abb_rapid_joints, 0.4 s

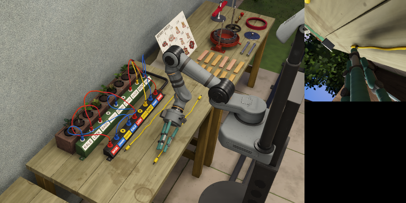R joints -10 11 62 145 80 72 -140, 394 282 46, -6 87 -50, 3 -50 -87, 26. Torso joints 755. Base. Camera -121 1398 1417, 35 -67 -66, -87 -49 3
MoveAbsJ [-10.5,11.2,61.7,144.7,80.3,72.4,-140.4], vmax, fine, tool0;
g_MoveTo 25.5;
Set_torso [754.6];
Set_base [0.0,0.0,0.0];

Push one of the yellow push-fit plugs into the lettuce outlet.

MoveAbsJ [-16.6,12.2,66.1,143.6,85.8,77.9,-144.8], vmax, fine, tool0;
Set_base [0.0,-0.1,0.0];
